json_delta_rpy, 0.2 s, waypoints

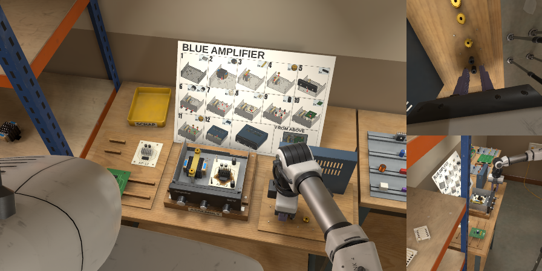R 603 -239 35, 0 0 -100, -100 0 0, 24. Base. Camera 75 -190 961, 61 17 -77, 21 -98 -4

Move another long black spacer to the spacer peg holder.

{"arm": {"position": {"x": 0.6, "y": 2.1, "z": 26.5}, "rotation": {"roll": 0.2, "pitch": 0.0, "yaw": -0.2}}}
